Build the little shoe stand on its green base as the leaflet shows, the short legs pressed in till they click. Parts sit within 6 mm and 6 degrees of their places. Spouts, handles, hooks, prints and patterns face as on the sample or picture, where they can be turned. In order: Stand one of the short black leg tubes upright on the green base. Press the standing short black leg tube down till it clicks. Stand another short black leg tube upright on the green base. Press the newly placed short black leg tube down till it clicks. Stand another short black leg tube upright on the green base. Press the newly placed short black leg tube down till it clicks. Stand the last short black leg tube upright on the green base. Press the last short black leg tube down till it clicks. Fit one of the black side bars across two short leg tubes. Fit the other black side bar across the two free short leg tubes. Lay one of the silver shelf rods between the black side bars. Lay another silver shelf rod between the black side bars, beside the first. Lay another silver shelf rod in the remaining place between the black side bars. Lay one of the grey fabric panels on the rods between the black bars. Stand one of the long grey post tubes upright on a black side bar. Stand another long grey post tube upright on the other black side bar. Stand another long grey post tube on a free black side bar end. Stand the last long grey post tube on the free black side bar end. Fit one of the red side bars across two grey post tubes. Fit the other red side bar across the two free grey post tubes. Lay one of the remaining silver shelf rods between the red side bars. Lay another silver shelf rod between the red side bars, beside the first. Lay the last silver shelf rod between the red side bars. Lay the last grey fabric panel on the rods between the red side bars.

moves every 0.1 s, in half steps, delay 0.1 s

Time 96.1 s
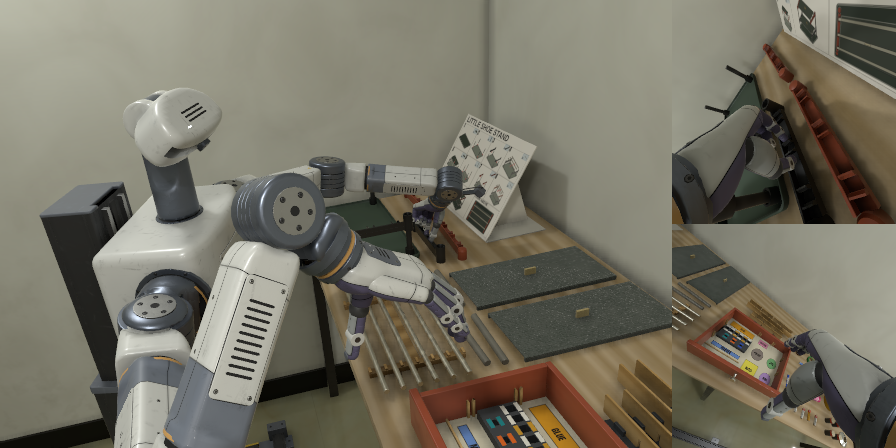C525 R507598380506600503597494524096t515488623i521606624m504606625r487607622l472604602e448612328 L546685612480598496520500402012t515472624i515433625m506456574r490460566l479461560e478625591

Lt501495500i500499500
Lt500495500
Lt500496499i500505499m500500499
Lt501494498i501511498m500500497r500500498l500500498
Lt502492497i502514496r500500497
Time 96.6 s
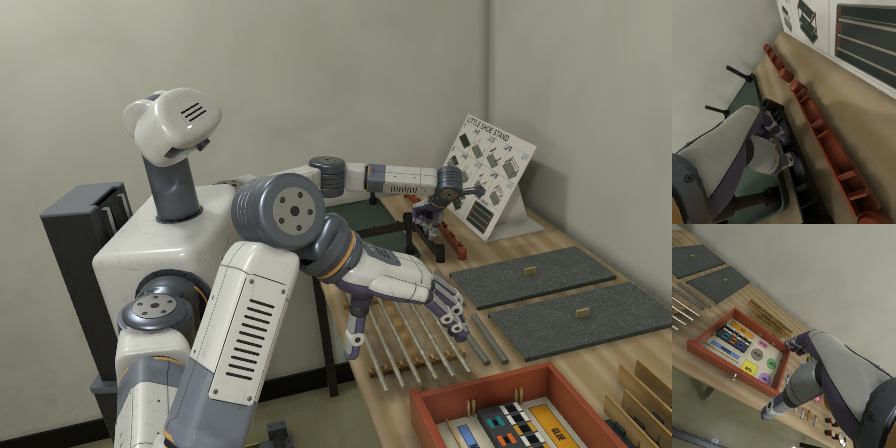C525 R507598380506600503597494524096t515488623i521606624m504606625r487607622l472604602e448612328 L546685612480598496520500402008t514468625i515433626m506456574r490460566l479461560e478625591

Li502511497m500500497l501500497
L500494500t501489497i501511497m500500497r500500497
L500482500t501489497m500500497r500500497l501499497
L501460502496504499500m500500497r500500497
L501440504493512496500
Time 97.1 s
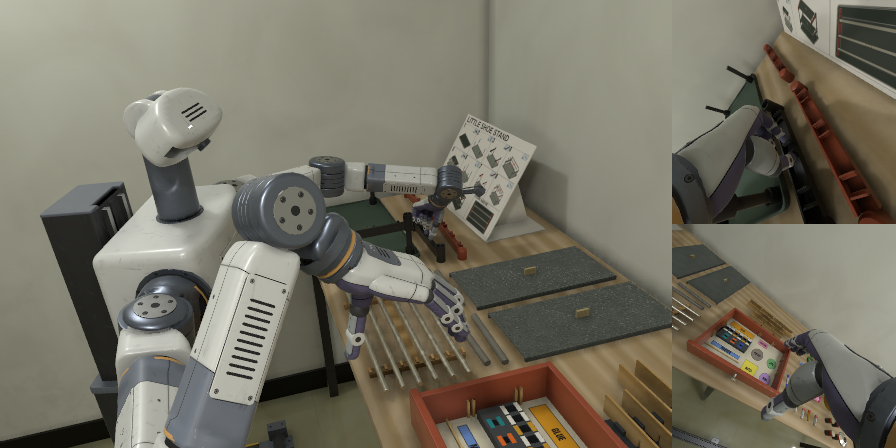C525 R507598380506600503597494524096t515488623i521606624m504606625r487607622l472604602e448612328 L546684612480598496520500402007t515469624i515437625m507456569r490460561l479460555e478624591

L498418514488520492500m500500497r500500497l500500498
L497404526484530489500
L494400546481538485500m500500497r500499497l500500498
L488406565480544482500
L481418584481548480500m500499497l500499498
